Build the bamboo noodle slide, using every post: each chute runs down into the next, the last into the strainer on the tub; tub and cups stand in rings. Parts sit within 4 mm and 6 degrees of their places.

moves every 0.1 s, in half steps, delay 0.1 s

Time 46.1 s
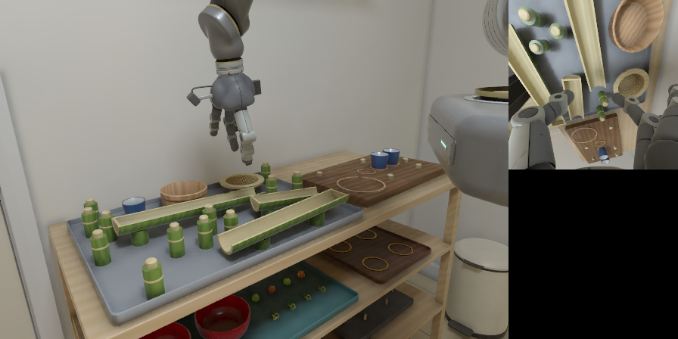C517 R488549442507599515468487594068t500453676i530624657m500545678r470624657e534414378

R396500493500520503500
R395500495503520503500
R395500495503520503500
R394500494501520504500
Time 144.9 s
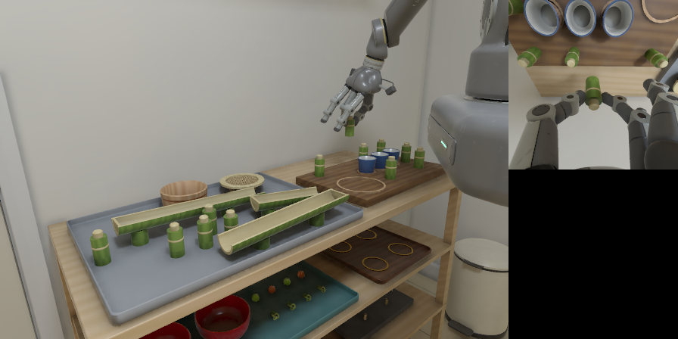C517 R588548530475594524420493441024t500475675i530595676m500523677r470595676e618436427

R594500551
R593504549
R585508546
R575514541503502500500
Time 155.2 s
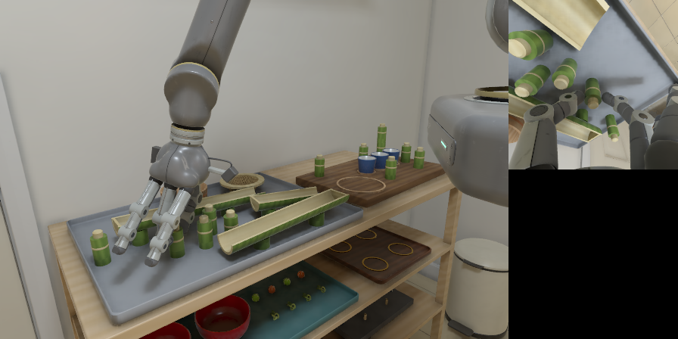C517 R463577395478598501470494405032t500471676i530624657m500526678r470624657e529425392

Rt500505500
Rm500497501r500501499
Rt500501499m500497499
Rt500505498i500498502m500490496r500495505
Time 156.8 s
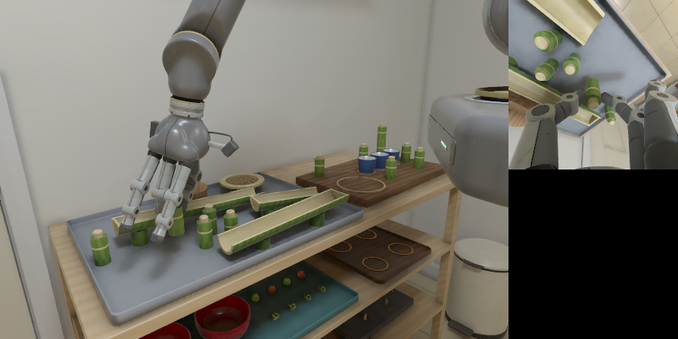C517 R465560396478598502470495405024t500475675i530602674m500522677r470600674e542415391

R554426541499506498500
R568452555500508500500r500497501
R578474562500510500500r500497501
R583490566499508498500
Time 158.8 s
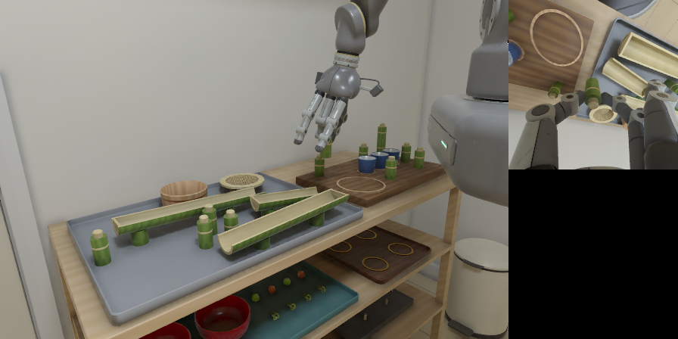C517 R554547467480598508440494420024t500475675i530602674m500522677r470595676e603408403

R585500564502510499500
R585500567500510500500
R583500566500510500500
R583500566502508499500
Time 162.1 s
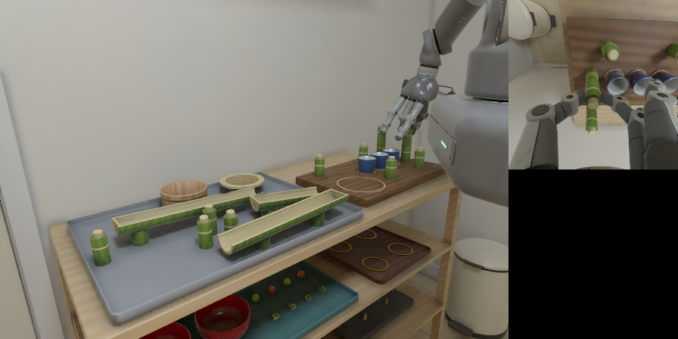C517 R630558527484598514420495441024t500475675i530602674m500522677r470595676e631448428

hold
Rt500508497i500505497m500488496
Rt500503499i500502499m500496499
Rt500499500i500501500m500501500
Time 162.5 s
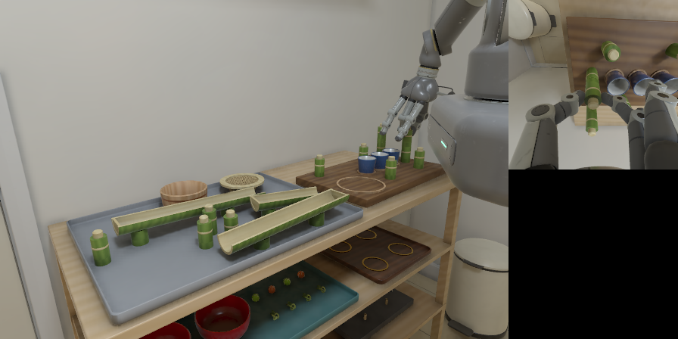C517 R631558527484598515420496441025t500474675i530603673m500523677r470595676e631448428

Rt500498500i500499500m500502500
Rt500496500m500503500
Rt500496500i500497502m500503500
Rt500494500i500509494m500505500r500514493
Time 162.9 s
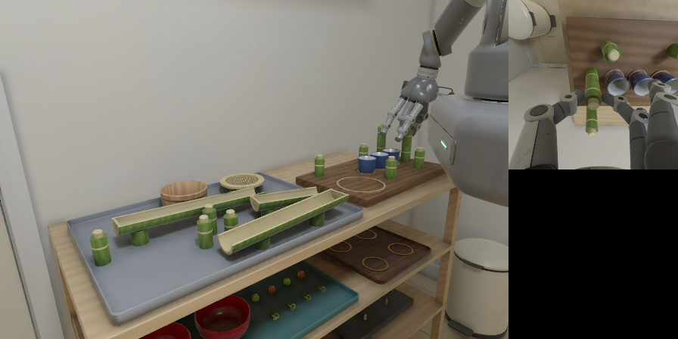C517 R630558527484598514420495441031t500471676i530602674m500526678r470595676e631448429

Rt500496500i500515490m500505500r500520489
Ri500515489r500519488
Ri500511492r500514489
Ri500505496r500511492
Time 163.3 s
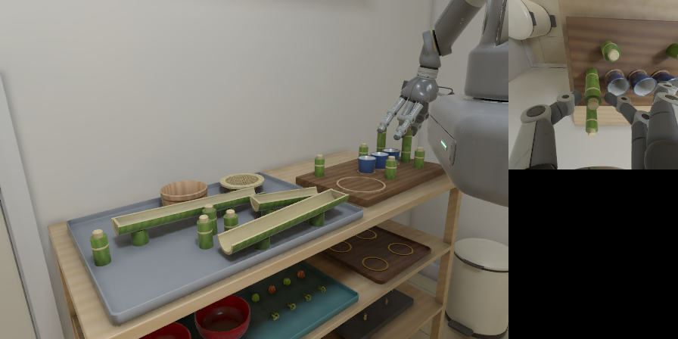C517 R630558527484598514420495441040t500467676i530615665m500531678r470616663e631448429

Ri500505496r500508494
Ri500505496
Ri500505496r500501499
Ri500505495
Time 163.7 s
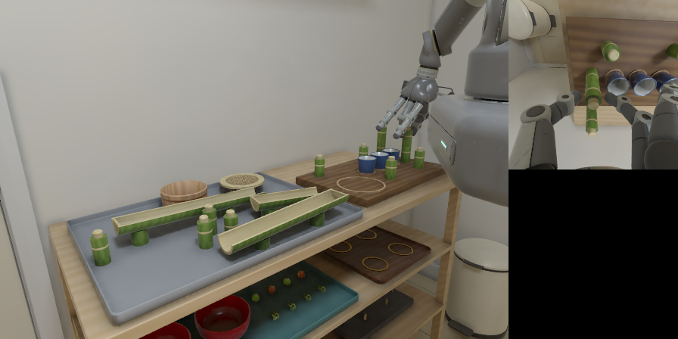C517 R630558527484598514420495441040t500467676i530620661m500531678r470624657e631448429

R499496498i500505495r500501499
R499470498
R497442497t500498500i500505496m500502500
R481424484
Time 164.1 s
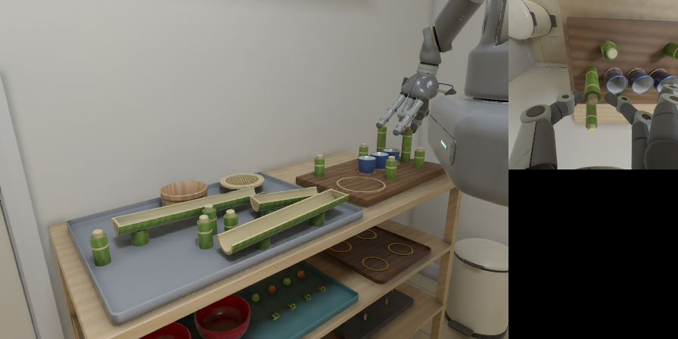C517 R630552527484598515419496441041t500467676i530620661m500531678r470623658e631444427

R461422470500498500500
R438444456i500504497
R422474443500498503500
R414492440
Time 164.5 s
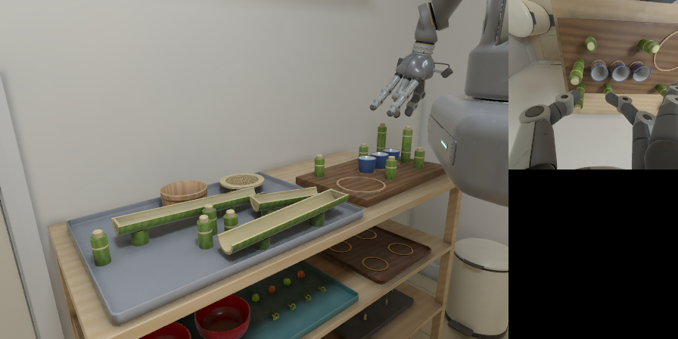C517 R618540518483597515420496440044t500465676i530624658m500533678r470624658e626429418

R414498437501498502500i500501499
R414500437501498502500
R414498437500498503500e463456469
R412498438500498503500e458458470
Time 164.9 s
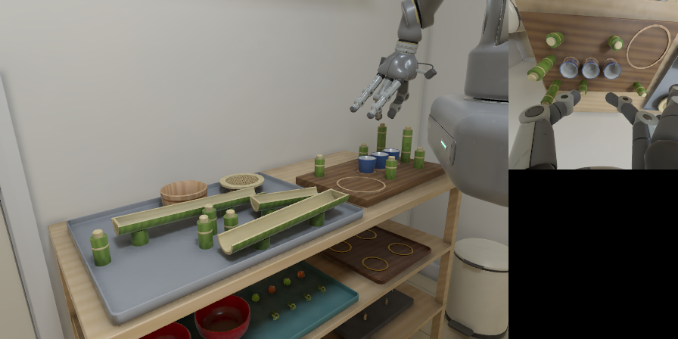C517 R598540504482597517421496439044t500465676i530625657m500533678r470624658e619418410

R414500437500498503500e461462470
R414500437e464468470
R414500437501498502500
R415500439501498502500
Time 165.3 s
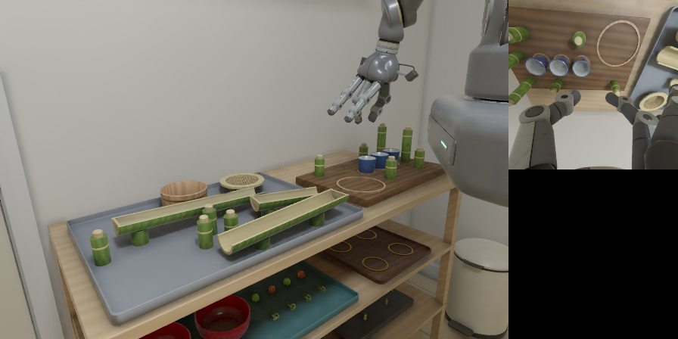C517 R579540490481597517421496438044t500465676i530625657m500533678r470624658e610410403

R414500437500496503500
R415500439
R415500439501498502500
R414500437503498503500
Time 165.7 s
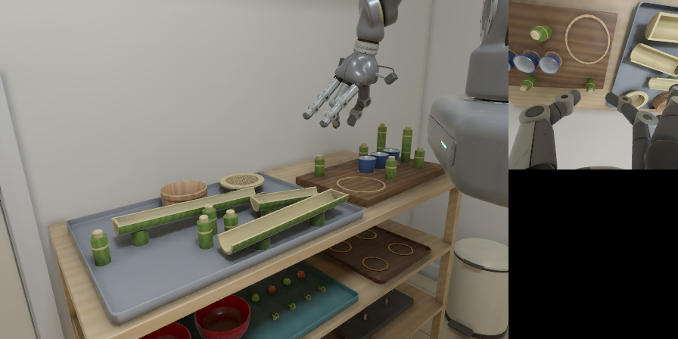C517 R560540476480596518422495437044t500465676i530625657m500533678r470624658e601405397

R414500437
R415498439501498502500
R412500438
R411500437500498503500
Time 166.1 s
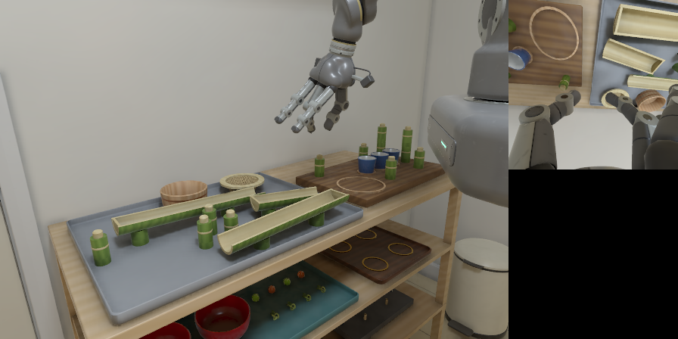C517 R541540462479596519423496436044t500465676i530625657m500533678r470624658e591401391

R414500437
R415500439501498502500
R414500440503496503500
R414500437
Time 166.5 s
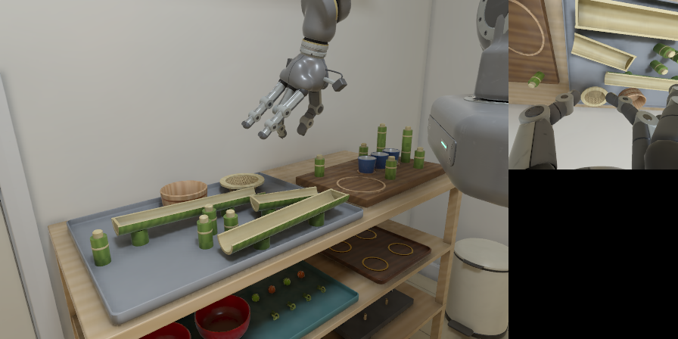C517 R521540448477595520424495435044t500465676i530625657m500533678r470624658e581399387

R415498439501498502500
R415500439501498502500
R414500437501498504500
R414500437
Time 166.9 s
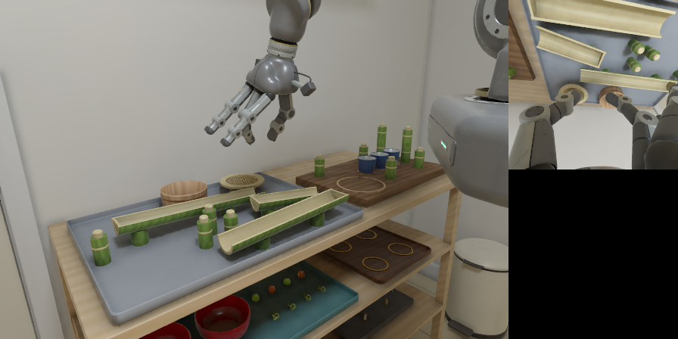C517 R502540434475595521425495434044t500465676i530625657m500533678r470624658e571399382

R415500439501498502500
R414506440501496502500
R418516442501498502500
R437540454501498502500
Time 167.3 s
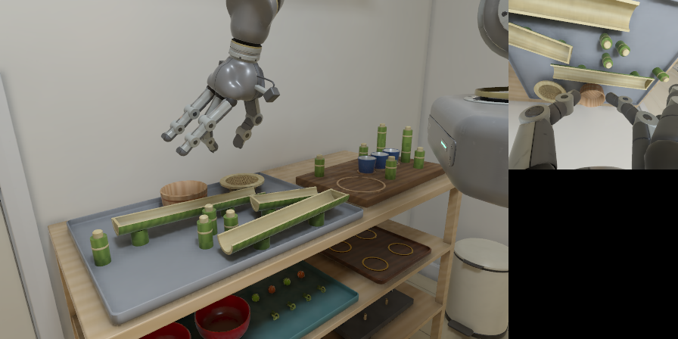C517 R483541421474594521426495433044t500465676i530625657m500533678r470624658e559401378

R456562467
R477578483
R492582494501500502500
R500572500
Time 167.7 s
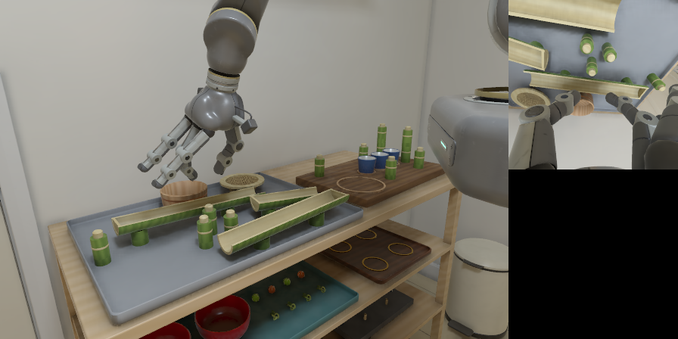C517 R477557416474594521426495433044t500465676i530625657m500533678r470624658e542409378

R503556500
R503530503
R503508503
hold
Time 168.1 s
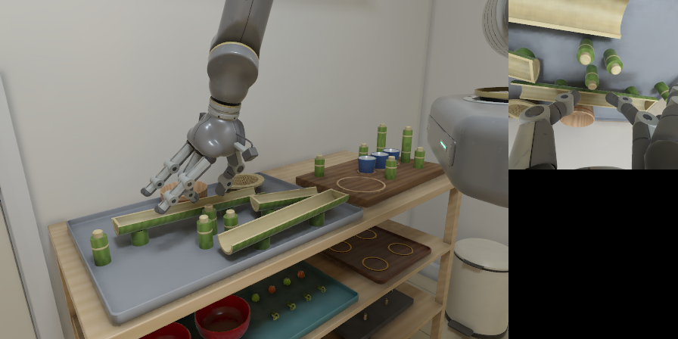C517 R477565416473594522426495433044t500465676i530625657m500533678r470624658e535413377

hold
R500526500
R500550500
R499554498
